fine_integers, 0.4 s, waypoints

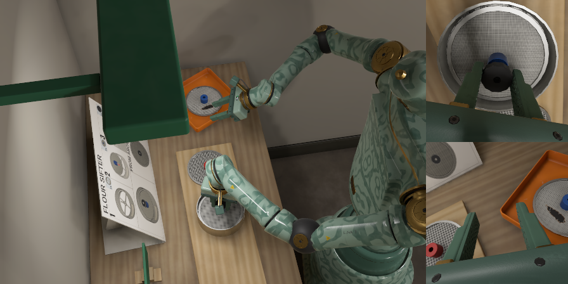R 576 -288 137, 81 -9 -58, -11 -99 0, 48. L 555 38 86, 0 0 -100, 97 -26 0, 34. Base. Camera 550 762 1540, 2 -55 -84, -100 -1 -1
57553,-28755,13681,27421,-1431,14170,4769,55459,3816,8579,-24875,-19128,-1,3445,0,0,0

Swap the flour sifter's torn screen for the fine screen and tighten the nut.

57542,-28766,13683,27421,-1432,14171,4769,55439,3827,7589,-24876,-19119,11,2554,14,8,1
